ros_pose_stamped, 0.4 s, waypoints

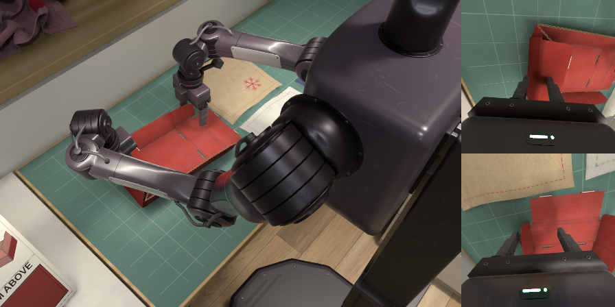R 567 -92 43, -1 0 -100, -99 13 1, 80. L 536 181 72, 0 -22 -97, -11 -97 22, 37. Base. Camera -75 503 979, 39 -47 -79, -74 -67 3
right_pose: {position: {x: 0.5672, y: -0.0915, z: 0.0433}, orientation: {x: 0.659, y: -0.752, z: -0.002, w: 0.003}}
right_gripper: {position: 0.0800}
left_pose: {position: {x: 0.5362, y: 0.1810, z: 0.0718}, orientation: {x: 0.992, y: -0.053, z: 0.005, w: 0.112}}
left_gripper: {position: 0.0374}
base: {forward: 0.0000, left: 0.0000, turn_left: 0.000}

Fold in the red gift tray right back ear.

right_pose: {position: {x: 0.5672, y: -0.0915, z: 0.0393}, orientation: {x: 0.659, y: -0.752, z: -0.001, w: 0.002}}
left_pose: {position: {x: 0.5307, y: 0.1841, z: 0.0618}, orientation: {x: 0.993, y: -0.056, z: -0.002, w: 0.103}}
left_gripper: {position: 0.0362}
base: {forward: 0.0001, left: 0.0003, turn_left: 0.000}
